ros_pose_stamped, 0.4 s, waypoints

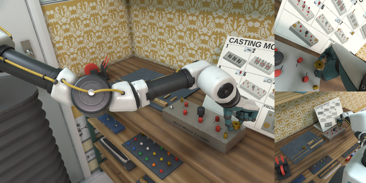R 500 -690 62, 5 -1 -100, 93 -37 5, 19, tips 14 24 125, 16 72 125, 7 45 68, -10 40 61, -22 40 55. Base. Camera -99 -854 522, 63 61 -48, 65 -75 -10
pose: {position: {x: 0.5005, y: -0.6895, z: 0.0618}, orientation: {x: 0.827, y: 0.561, z: 0.017, w: 0.020}}
gripper: {position: 0.0189}
thumb: {thumb_x: 0.0139, thumb_y: 0.0242, thumb_z: 0.1245}
index: {index_x: 0.0165, index_y: 0.0716, index_z: 0.1254}
middle: {middle_x: 0.0065, middle_y: 0.0447, middle_z: 0.0684}
ring: {ring_x: -0.0101, ring_y: 0.0401, ring_z: 0.0611}
little: {little_x: -0.0219, little_y: 0.0401, little_z: 0.0552}
base: {forward: 0.0000, left: 0.0000, turn_left: 0.000}

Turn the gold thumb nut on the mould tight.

pose: {position: {x: 0.5005, y: -0.6896, z: 0.0618}, orientation: {x: 0.827, y: 0.562, z: 0.017, w: 0.021}}
gripper: {position: 0.0050}
thumb: {thumb_x: -0.0020, thumb_y: 0.0345, thumb_z: 0.1248}
index: {index_x: 0.0327, index_y: 0.0620, index_z: 0.1255}
middle: {middle_x: 0.0065, middle_y: 0.0447, middle_z: 0.0704}
ring: {ring_x: -0.0101, ring_y: 0.0399, ring_z: 0.0634}
little: {little_x: -0.0212, little_y: 0.0392, little_z: 0.0576}
base: {forward: 0.0001, left: 0.0000, turn_left: 0.000}
